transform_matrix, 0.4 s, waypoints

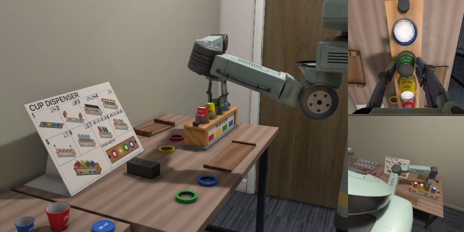R 644 -286 147, 1 1 -100, -100 9 -1, 49. Base. Camera 125 1189 507, 42 -87 -26, -90 -44 -1
matrix: -0.089 -0.996 0.009 0.644 -0.996 0.089 0.006 -0.286 -0.007 -0.009 -1.000 0.147; gripper: 0.049
base: 0.000 0.000 0.000

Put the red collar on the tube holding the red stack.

matrix: -0.089 -0.996 0.009 0.647 -0.996 0.089 0.006 -0.283 -0.007 -0.008 -1.000 0.189; gripper: 0.078
